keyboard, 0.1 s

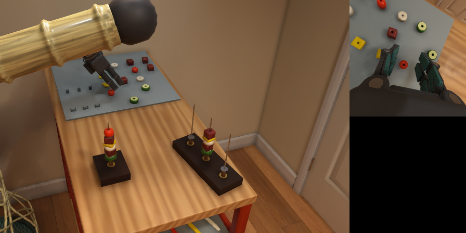R -202 728 1223, 43 86 28, 55 0 -83, 52. Base. Camera 803, 3 59 81, 100 -5 0

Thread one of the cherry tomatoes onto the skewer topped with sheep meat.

> f7 w1
